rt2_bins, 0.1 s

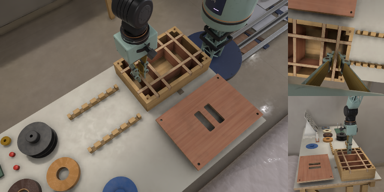R 752 176 902, 0 0 -100, 100 0 0, 12. Camera 997 595 1659, -24 -39 -89, -81 59 -4

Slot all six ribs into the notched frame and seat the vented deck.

0 128 128 128 128 128 128 218
